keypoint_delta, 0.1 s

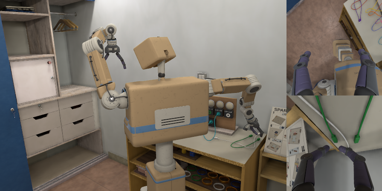R 807 694 1522, 50 85 18, -33 0 94, 24, tips 0 -21 146, 0 20 146. L -198 152 1431, -4 99 15, 95 -1 30, 126, tips 0 75 146, 0 -74 147. Base. Camera 741, -1 23 97, 100 5 0

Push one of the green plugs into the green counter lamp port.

R500521497502500499496500507t500500500i500500500 L500500500500500500500500500 B500500500
